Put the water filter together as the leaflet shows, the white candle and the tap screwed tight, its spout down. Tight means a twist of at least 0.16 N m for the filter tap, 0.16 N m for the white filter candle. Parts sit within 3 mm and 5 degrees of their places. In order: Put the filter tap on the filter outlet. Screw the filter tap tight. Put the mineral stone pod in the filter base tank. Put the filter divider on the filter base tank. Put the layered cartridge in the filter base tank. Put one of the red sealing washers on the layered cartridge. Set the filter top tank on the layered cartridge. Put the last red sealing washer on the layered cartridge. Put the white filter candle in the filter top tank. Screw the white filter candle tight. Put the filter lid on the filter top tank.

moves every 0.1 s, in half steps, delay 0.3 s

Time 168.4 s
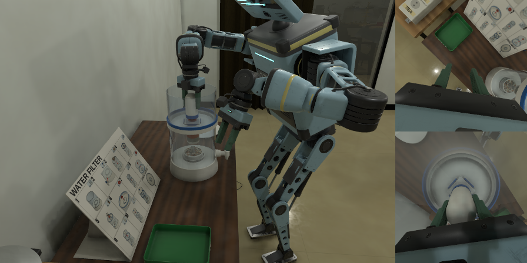C527 R490613524500600499582499443053e495554602 L516614442463591480452500588044e601572411

R497500501500606500500e504484495
R497500501502604501500
R497500501500604500500e505482498
R497500501500604500500
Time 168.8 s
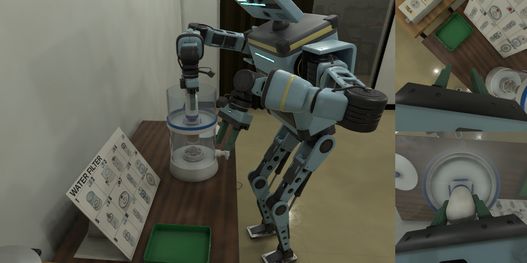C527 R490613524500600499508499400053e496551601 L516614442463591480452500588044e601572411

R497500501500604500500
R499500502500604500500e506482496
R499500502500582500500
R499500502500540500500
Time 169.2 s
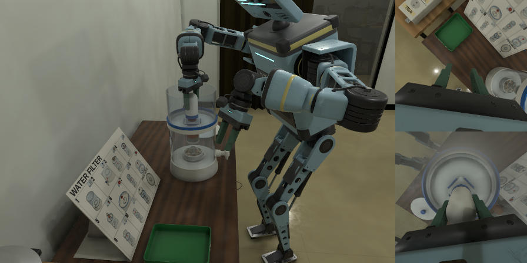C527 R490614524500600500436500423053e497548601 L516614442463591480452500588044e601572411

hold
hold
R499500502500500500512
hold
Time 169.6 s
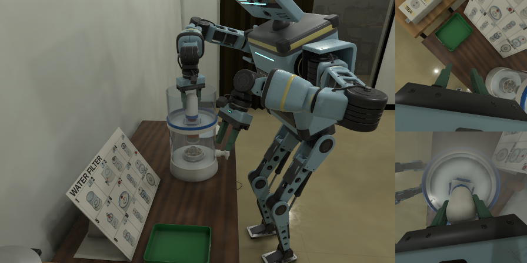C527 R490614524500600500408500460053e498545600 L516614442463591480452500588044e601571411

hold
hold
R501500498500498500500
R500500500500484500500
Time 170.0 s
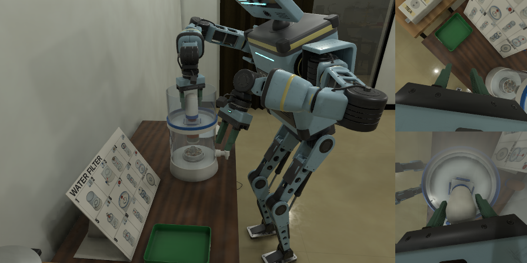C527 R490614525500600500408500460065e498545600 L516614442463591480452500588044e601571411

R500500500500464500500
R500500500500436500500
R500500500501410498500e496514500
R500500500501398498500
R501500498500396500500e496512499
